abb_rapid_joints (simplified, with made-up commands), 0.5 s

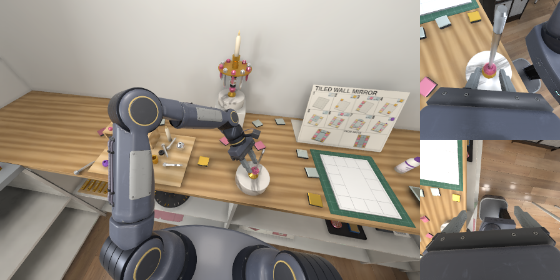R joints -3 -32 -27 88 -35 110 41, 118 -485 1192, 0 0 -100, -98 -21 0, 110. L joints -18 46 13 89 16 56 -98, 402 -114 961, -32 -56 -77, -87 50 0, 42. Torso joints 493. Base. Head 8 49. Camera 49 9 1504, 65 9 -75, 14 -99 0
T_ROB_R: MoveAbsJ [-3.0,-32.0,-26.7,87.5,-34.9,109.8,41.3], v10, fine, tool0;
T_ROB_R: g_MoveTo 110.0;
T_ROB_L: MoveAbsJ [-18.1,46.1,13.0,89.3,15.6,56.0,-98.4], v10, fine, tool0;
T_ROB_L: g_MoveTo 42.3;
Set_torso [493.3];
Set_base [0.0,0.0,0.0];
Set_head [8.1,49.0];

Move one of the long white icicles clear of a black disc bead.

T_ROB_L: MoveAbsJ [-14.1,30.1,5.6,102.4,14.1,51.6,-92.2], v300, fine, tool0;
Set_base [0.1,0.0,0.0];
